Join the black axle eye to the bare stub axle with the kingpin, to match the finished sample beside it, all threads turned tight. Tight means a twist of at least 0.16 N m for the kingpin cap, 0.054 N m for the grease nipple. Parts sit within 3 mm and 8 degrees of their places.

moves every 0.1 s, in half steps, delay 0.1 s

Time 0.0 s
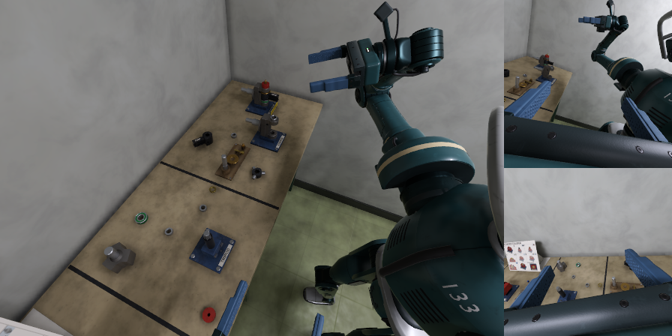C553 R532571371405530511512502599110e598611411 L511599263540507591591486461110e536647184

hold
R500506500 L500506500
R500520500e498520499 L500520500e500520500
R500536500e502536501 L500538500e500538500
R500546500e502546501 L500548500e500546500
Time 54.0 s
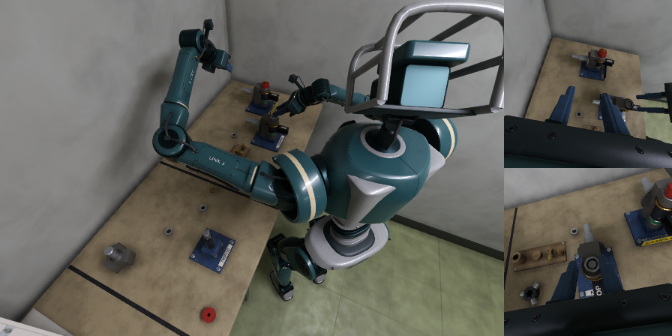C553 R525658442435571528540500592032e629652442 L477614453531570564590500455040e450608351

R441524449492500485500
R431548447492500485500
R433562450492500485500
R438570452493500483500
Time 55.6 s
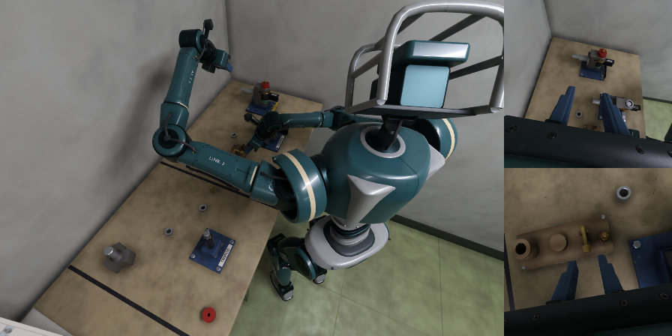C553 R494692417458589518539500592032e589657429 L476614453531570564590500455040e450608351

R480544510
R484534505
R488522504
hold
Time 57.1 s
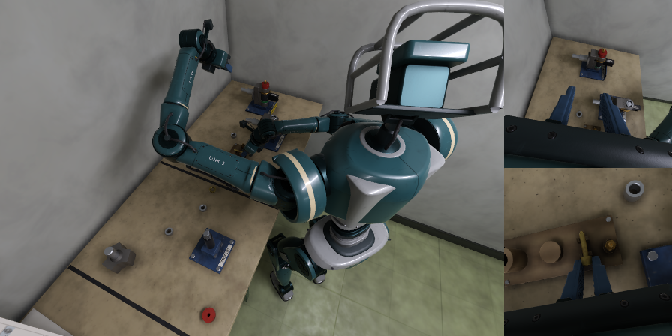C553 R491699419457589518539500592014e588659426 L476614453531570564590500455040e450608351

R508456496500490500500
R527430496501470498500
R547414497499448497500
R561400506497434497500
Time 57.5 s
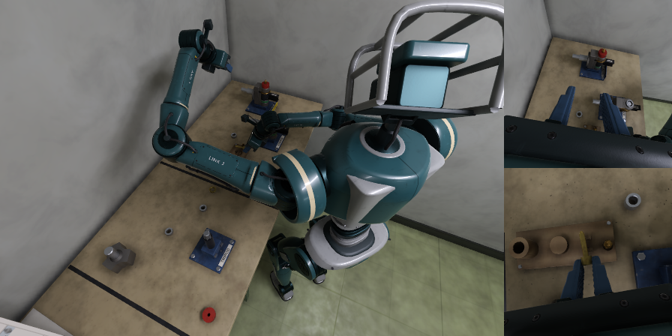C553 R494689418456589512525499597014e590655430 L476614453531570564590500455040e450608351

R567394514497432495500e550448546
R570394524499428491500e540448537
R570400530499426489500
R571414541500424487500
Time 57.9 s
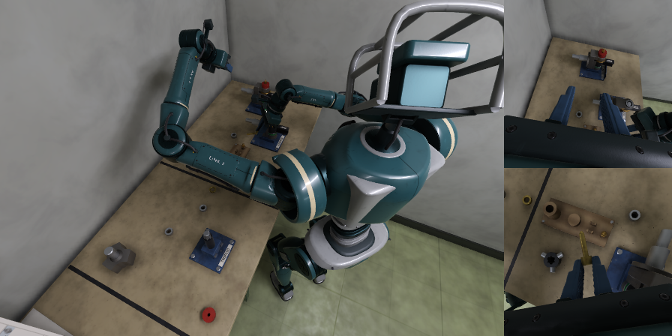C553 R510665423461591486468501595014e602642441 L476614453531570564590500455040e450608351

R573430548503424486500
R573450554504424487500
R573468558506426489500e522442516
R572488567509424492500e530434517 Le501494498
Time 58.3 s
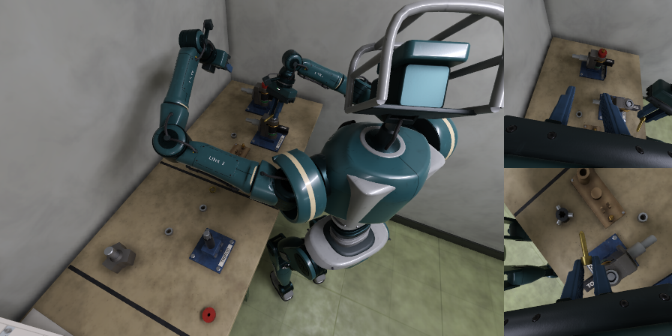C553 R524654433479594474428503569014e605634444 L476614453531570564590500455040e450608351

R569506576508426494500e532434513
R564534585503434497500e528456510
R552562589498450499500e516492503
R525586582487482506500
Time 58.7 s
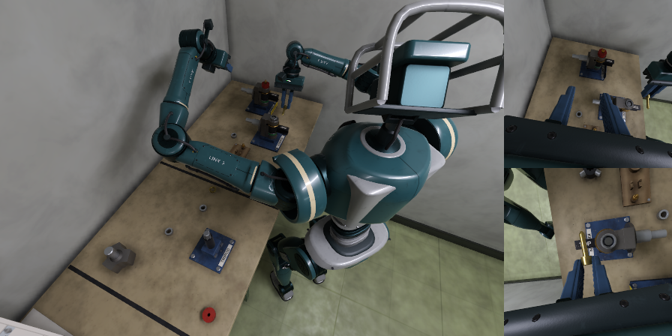C553 R537658449496596471404504526014e611622447 L477614453531570564589500455040e450607350

R498596567480512510500
R484586547481528513500
R477560530485532512500
R483530513491522508500
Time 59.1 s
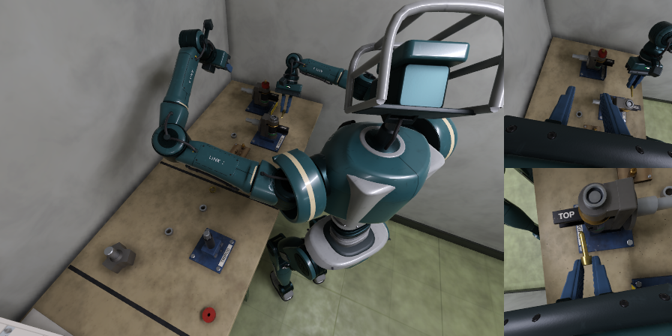C553 R537676462487590459406501534014e610630446 L476614453531570564590500455040e450607350

R492510504
hold
hold
R498514493
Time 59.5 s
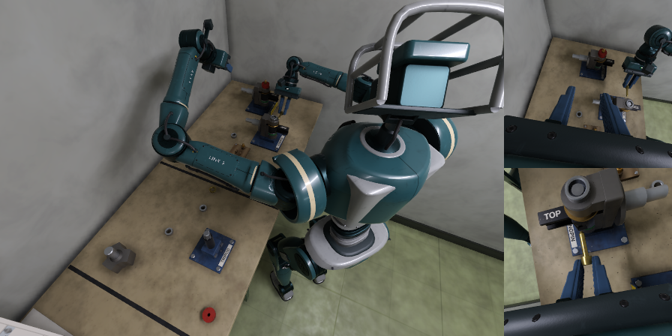C553 R535678463482589458408500540014e609633445 L476614453531570564590500455040e450607350

R498528489
R495528484
R494514481499498502500
R492504478
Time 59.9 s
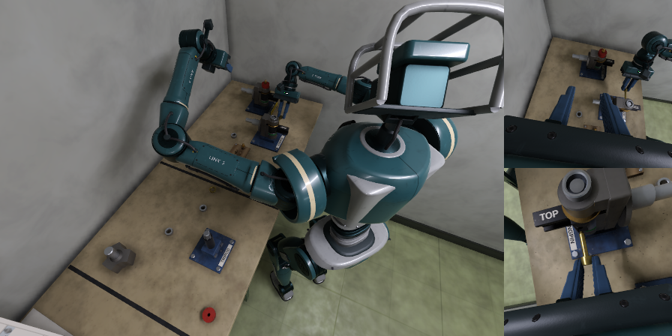C553 R534683461482589458408500540014e610635445 L476614453531570564590500455040e450607350

R491500482
R493500489
R496498494498500499500
hold
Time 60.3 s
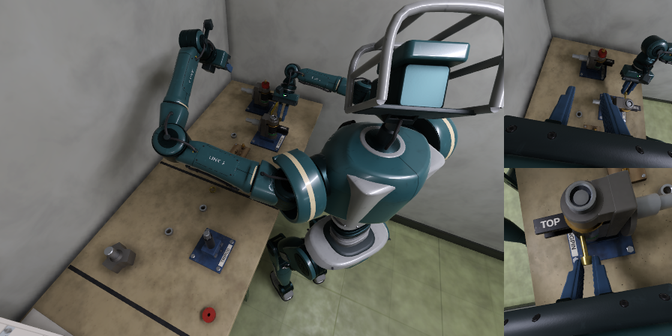C553 R533683458482589457408500539014e610636445 L476614453531570564590500455040e450607350

hold
R494498487
R489498475
R487498470
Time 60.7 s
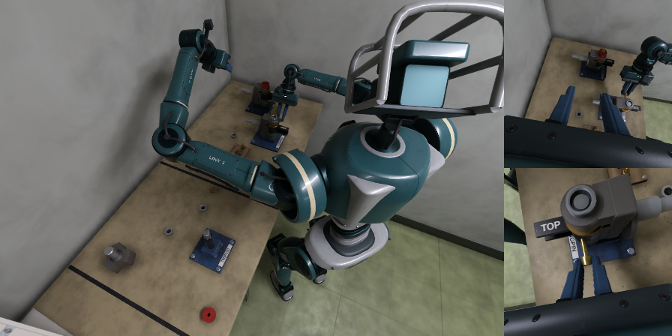C553 R532683456482589457408500539014e610636445 L476614453531570564590500455040e450607350

R489498475
R490496480
R492496485
R495496490
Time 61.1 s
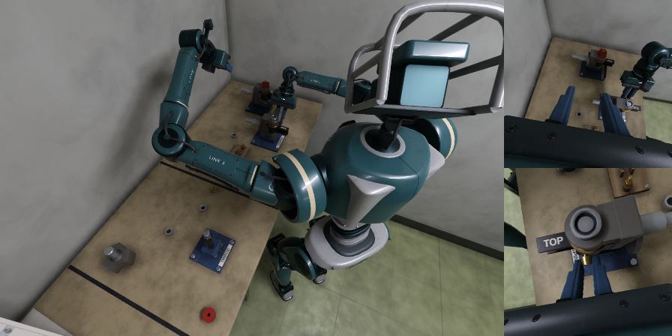C553 R530683451482589457408501539014e610637445 L476614453531570564590500455040e450607350

hold
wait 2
R500498500500500500500
hold
hold
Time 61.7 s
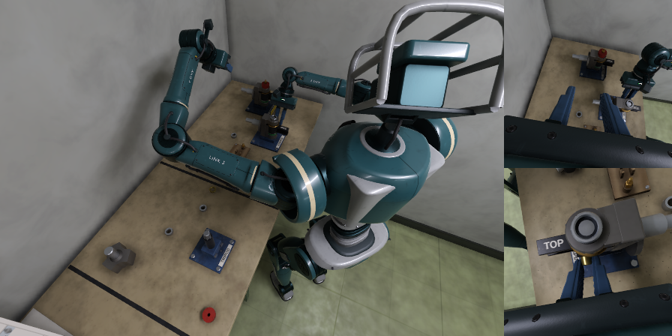C553 R530683451482589458408501539014e610637445 L476614453531570564590500455040e450607350

hold
R499500497500500500514
hold
hold
hold
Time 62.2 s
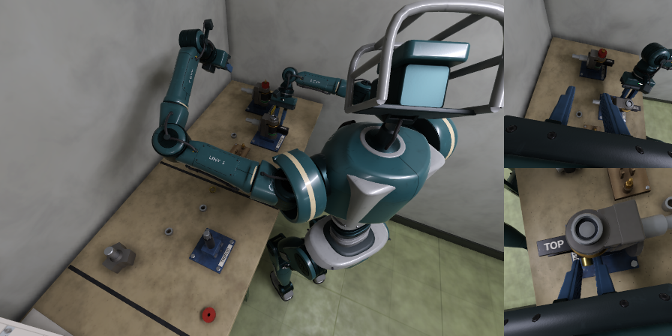C553 R530683450482589458408501539024e610637445 L476614453531570564590500455040e450607350

R504498508
R513492525499496502500
R518476535502492501506
R517454531505482497500
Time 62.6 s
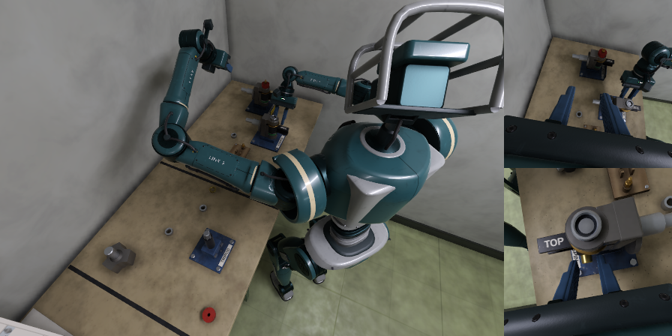C553 R531682452482589457408500538028e610636445 L476614453531570564590500455040e450607350

R509432516509474497509
R501420492512468496500
R491420470514466496507
R481428449513466498500
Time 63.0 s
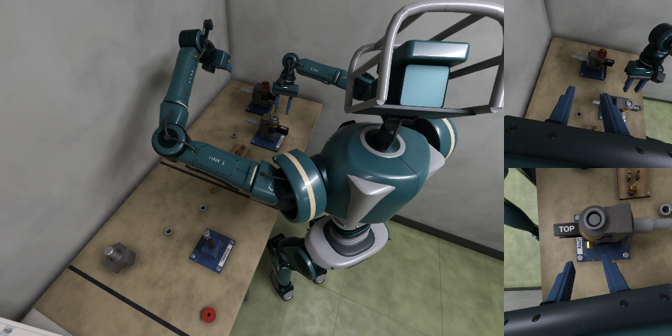C553 R533670456491591461403500522041e606628445 L476614453531570564590500455040e450607350

R475440437513468498507
R472456427513466500500e475458492
R468476420513466500506e474464489
R469498418513468500500e470480488
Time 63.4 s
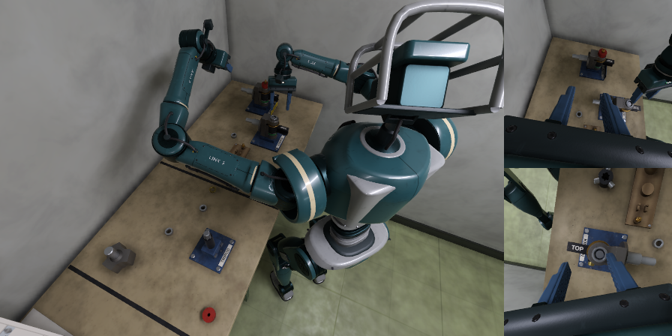C553 R528656441502596471400500494060e600617443 L476614453531570564590500455040e450607351

R467514415512468502500
R468528420512466502500
R469540424511466504500
R471552431511468504500
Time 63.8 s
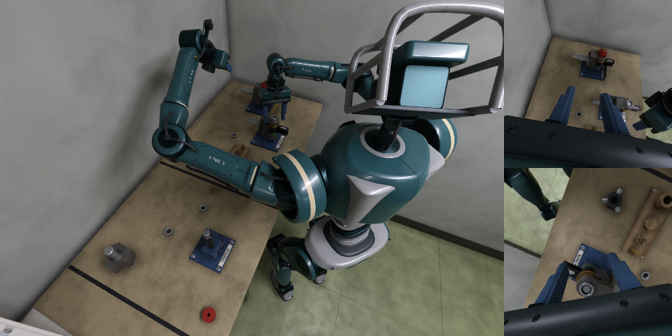C553 R523659426506598479404500473062e594617441 L476614453531570564590500455040e450607351

R474552439511470506500
R480546453509476505500
R487530470505484504500
R494516485502492501500
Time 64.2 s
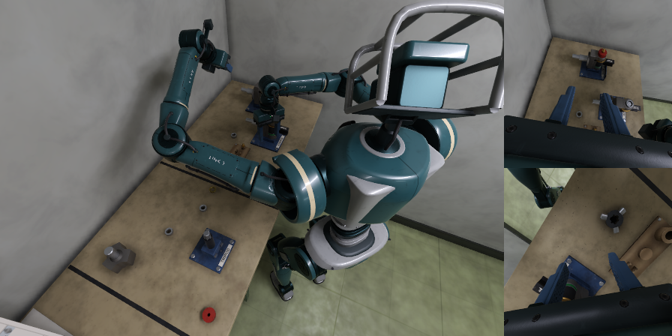C553 R517670412506599489412500452062e587621437 L476614453531570564590500455040e450607351

hold
hold
hold
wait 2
B496502506
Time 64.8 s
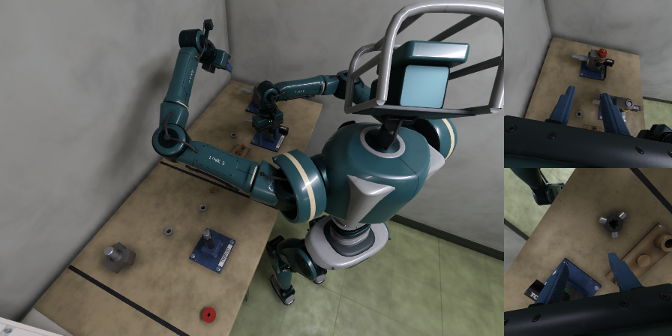C553 R517671411506599489413500450062e587621437 L476614453531570564590500455040e450607351

B488505520
B479508537
B470511551
B463513562
